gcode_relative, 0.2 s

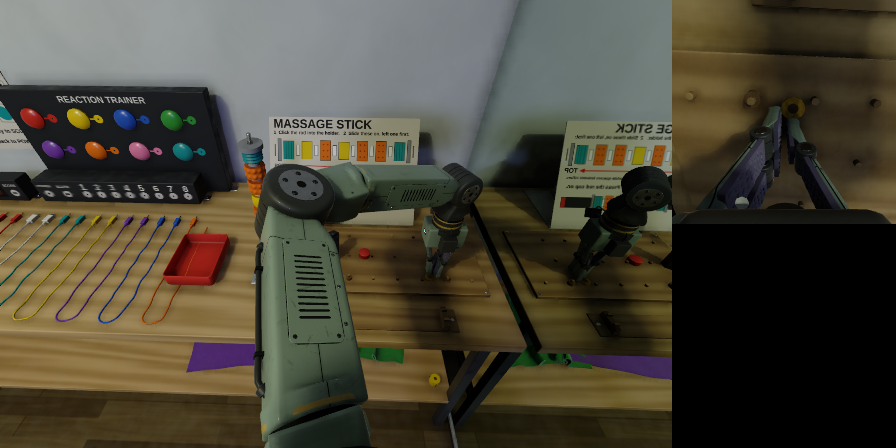R 797 -116 17, 0 0 -100, -20 98 0, 5. Base. Head 11 42. Camera 238 17 623, 73 15 -67, 20 -98 0

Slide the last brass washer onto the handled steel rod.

G91 G1 X-10.7 Y-1.0 Z0.0 A0.0 B-0.1 C-3.8 S7.4
